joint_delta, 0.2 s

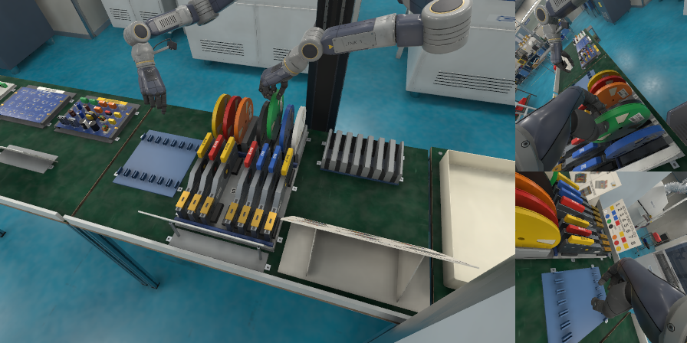R joints 89 59 -71 74 86 -75 -73, 444 -499 1012, 13 -13 -98, 71 71 0, 16, tips 15 25 124, 15 68 125, 6 43 74, -10 40 66, -21 39 59. L joints 10 93 -108 101 87 -34 2, 334 -118 1045, 0 0 -100, -1 100 0, 9, tips 15 -35 124, 23 -59 125, 6 -59 125, -10 -43 56, -22 -42 51. Torso joints 708. Base. Camera 1101 116 1716, -55 -23 -80, -31 95 -7

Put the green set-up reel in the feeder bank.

R500499500500500501499499t500500500i500499500m500500500r500500499l500500500 L494492485493488514504491t500488496i499507498m500507497r500500500l500500500 B500500500
